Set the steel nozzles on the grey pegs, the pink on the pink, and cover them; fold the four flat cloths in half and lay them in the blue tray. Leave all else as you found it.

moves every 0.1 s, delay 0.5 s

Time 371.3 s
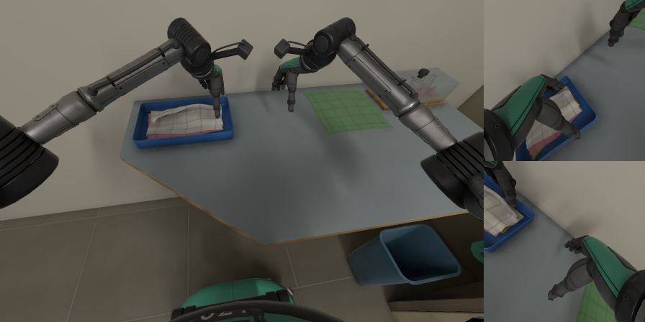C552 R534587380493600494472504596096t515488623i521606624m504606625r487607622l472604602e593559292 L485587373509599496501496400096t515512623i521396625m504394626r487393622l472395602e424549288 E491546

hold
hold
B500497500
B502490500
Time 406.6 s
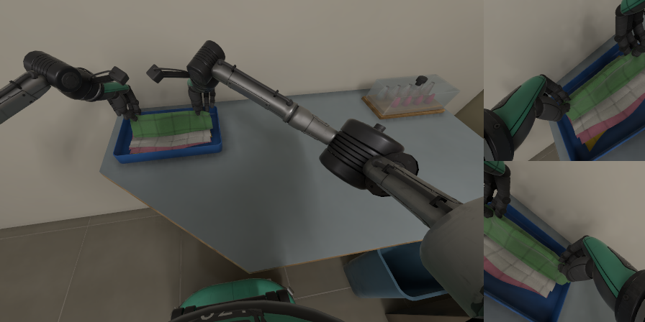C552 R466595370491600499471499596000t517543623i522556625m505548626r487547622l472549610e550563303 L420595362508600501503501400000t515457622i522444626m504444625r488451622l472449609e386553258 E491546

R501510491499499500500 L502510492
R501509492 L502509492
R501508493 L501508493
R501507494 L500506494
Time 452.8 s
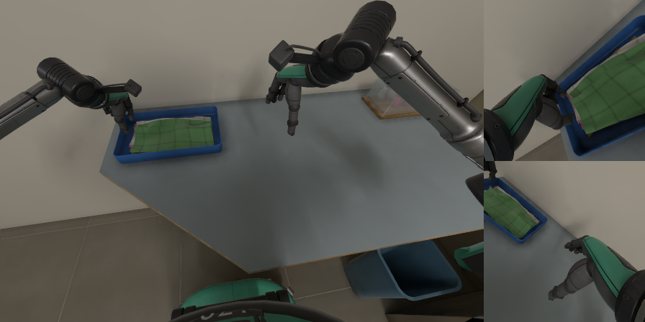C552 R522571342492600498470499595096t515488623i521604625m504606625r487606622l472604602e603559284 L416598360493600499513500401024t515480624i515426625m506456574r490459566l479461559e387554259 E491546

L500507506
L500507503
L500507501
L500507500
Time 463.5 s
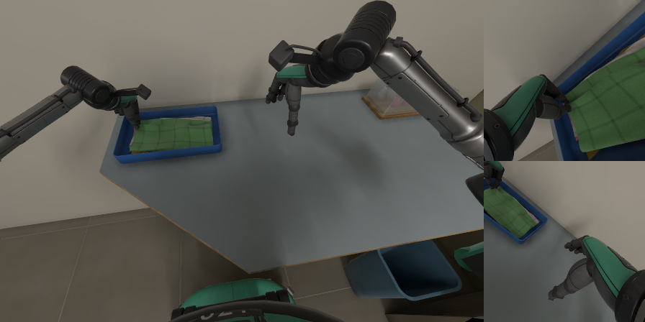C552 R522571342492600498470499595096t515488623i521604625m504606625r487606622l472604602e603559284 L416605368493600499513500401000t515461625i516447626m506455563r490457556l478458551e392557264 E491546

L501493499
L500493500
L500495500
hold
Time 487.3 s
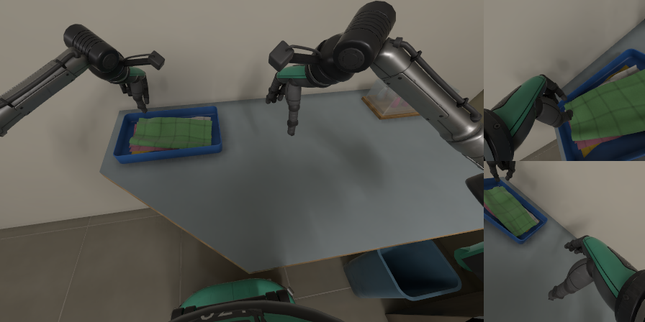C552 R522571342492600498470499595096t515488623i521604625m504606625r487606622l472604602e603559284 L428588370493600499513500401013t515473624i515434625m506456575r490460566l479461559e396552271 E491546

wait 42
L500497497t500504500i500496500
L500495494t500509500i500490500
L499492491t500514500i500486500
L498491489t500517500i500484500
L497489488t500518500i500483500e491493494
L498488487t500518500i500483500
L498487486t500517499i500484499
L498488485t500514499i500487498
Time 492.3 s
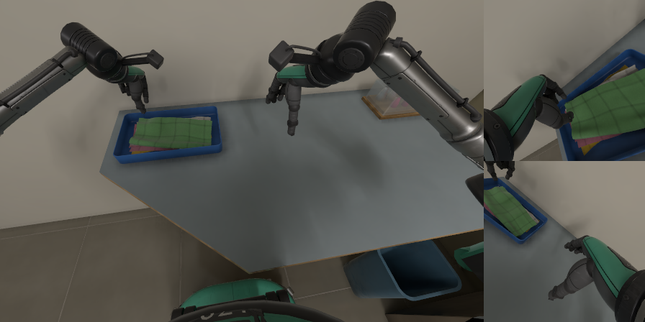C552 R522571342492600498470499595096t515488623i521604625m504606625r487606622l472604602e603559284 L428587368493600499513500401022t515479624i515427625m506456575r490460566l479461559e395552270 E491546

L497489485
L497490484
L496491483
L496492483500501499500
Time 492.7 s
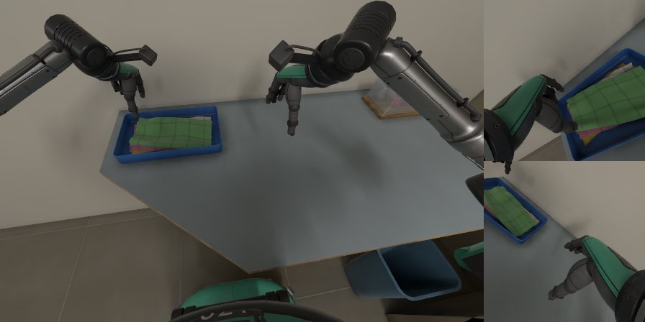C552 R522571342492600498470499595096t515488623i521604625m504606625r487606622l472604602e603559284 L428582363493600500513500401056t515502624i515405626m506456574r490460566l479461559e392550268 E491546

L495494482500502498500
L495495481500502496500
L494495480500502496500
L494496480500502497500
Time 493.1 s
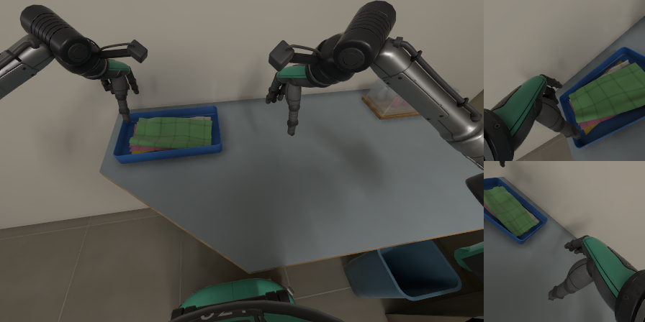C552 R522571342492600498470499595096t515488623i521604625m504606625r487606622l472604602e603559284 L426577356493600500513501401072t515512623i515395624m506456574r490460566l479461559e387548263 E491546

L494496480499502497500
L494496480499502497500
L494496480500502497500
L495496480500502497500
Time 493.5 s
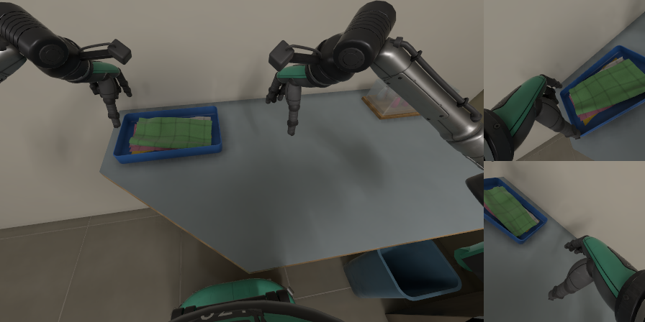C552 R522571342492600498470499595096t515488623i521604625m504606625r487606622l472604602e603559284 L424575349497600501511501401072t515512623i515395624m506456574r490460566l479461559e382547255 E491546

L495496480500502497500
L494496480500502497500
L494496480500502497500
L494496480500502497500
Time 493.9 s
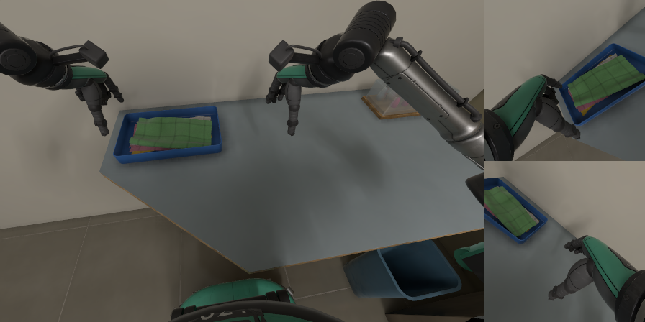C552 R522571342492600498470499595096t515488623i521604625m504606625r487606622l472604602e603559284 L422574341501600501508501400072t515512623i515395624m506456574r490460566l479461559e378546247 E491546

L495496481
L495497483500501498500
L496497487500501498500
L497498490500501498500
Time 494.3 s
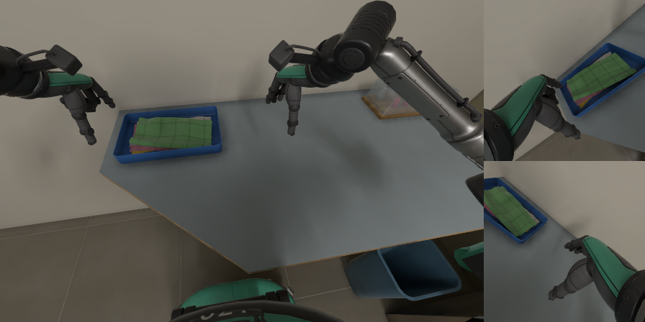C552 R522571342492600498470499595096t515488623i521604625m504606625r487606622l472604602e603559284 L420573334504600501505501400072t515512623i515395624m506456574r490460566l479461559e375543240 E491546

L499499494
hold
hold
hold
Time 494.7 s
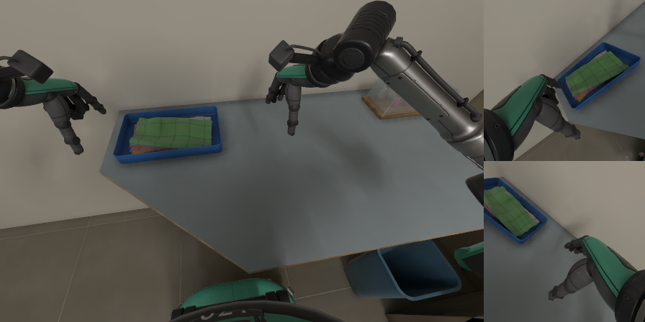C552 R522571342492600498470499595096t515488623i521604625m504606625r487606622l472604602e603559284 L419571327507600501504501400072t515512623i515395624m506456574r490460566l479461559e372539231 E491546

hold
hold
hold
hold
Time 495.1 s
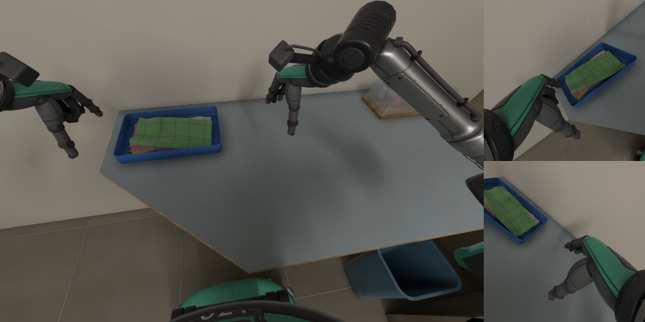C552 R522571342492600498470499595096t515488623i521604625m504606625r487606622l472604602e603559284 L418571325509600501503501400072t515512623i515395624m506456574r490460566l479461559e372536227 E491546

hold
hold
hold
hold
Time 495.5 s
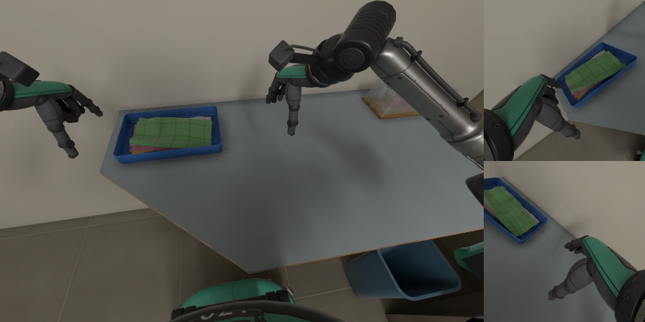C552 R522571342492600498470499595096t515488623i521604625m504606625r487606622l472604602e603559284 L418571325509600501503501400072t515512623i515395624m506456574r490460566l479461559e372536227 E491546

hold
hold
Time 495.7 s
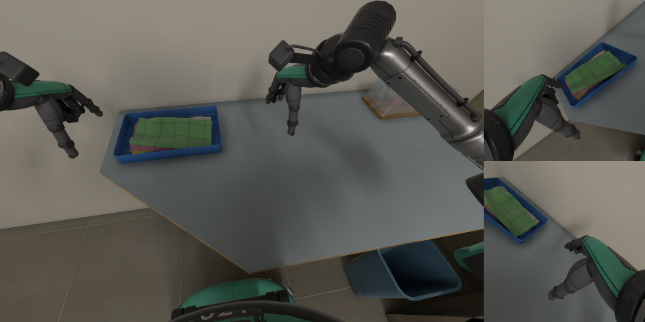C552 R522571342492600498470499595096t515488623i521604625m504606625r487606622l472604602e603559284 L418571325509600501503501400072t515512623i515395624m506456574r490460566l479461559e372536227 E491546

hold
hold
hold
hold
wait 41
done
